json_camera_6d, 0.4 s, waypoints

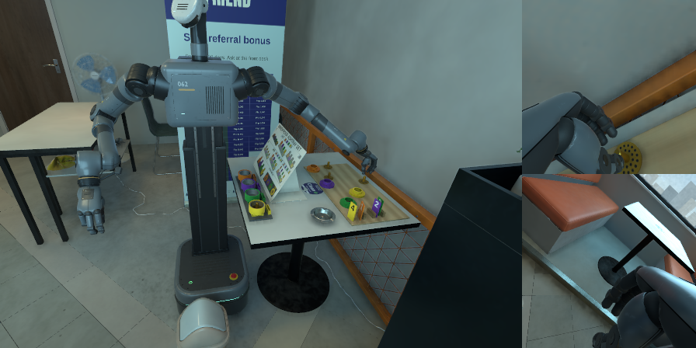R -552 175 909, -7 88 48, 30 48 -83, 34, tips 17 22 123, 26 72 125, 6 72 124, -13 40 67. L 580 -15 1452, -4 88 47, -91 16 -37, 23, tips 17 -27 124, 25 -67 125, 6 -66 124, -13 -41 66. Base. Camera 1484, 5 -88 -48
{"right": {"position": [-0.552, 0.175, 0.909], "rotation": [0.953, -0.087, 0.290, 0.296, 0.475, -0.828], "gripper": 0.034, "thumb": [0.017, 0.022, 0.123], "index": [0.026, 0.072, 0.125], "middle": [0.006, 0.072, 0.124], "ring": [-0.013, 0.040, 0.067]}, "left": {"position": [0.580, -0.015, 1.452], "rotation": [0.404, 0.445, -0.799, -0.914, 0.159, -0.373], "gripper": 0.023, "thumb": [0.017, -0.027, 0.124], "index": [0.025, -0.067, 0.125], "middle": [0.006, -0.066, 0.124], "ring": [-0.013, -0.041, 0.066]}, "base": [0.000, 0.000, 0.000]}

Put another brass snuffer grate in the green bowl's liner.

{"right": {"position": [-0.553, 0.175, 0.909], "rotation": [0.953, -0.087, 0.290, 0.296, 0.476, -0.828], "gripper": 0.035, "thumb": [0.017, 0.021, 0.123], "index": [0.026, 0.073, 0.125], "middle": [0.006, 0.072, 0.124], "ring": [-0.013, 0.040, 0.067]}, "left": {"position": [0.583, -0.012, 1.465], "rotation": [0.408, 0.444, -0.798, -0.912, 0.161, -0.377], "gripper": 0.023, "thumb": [0.017, -0.027, 0.124], "index": [0.026, -0.068, 0.125], "middle": [0.006, -0.066, 0.124], "ring": [-0.013, -0.041, 0.066]}, "base": [0.000, 0.000, 0.000]}
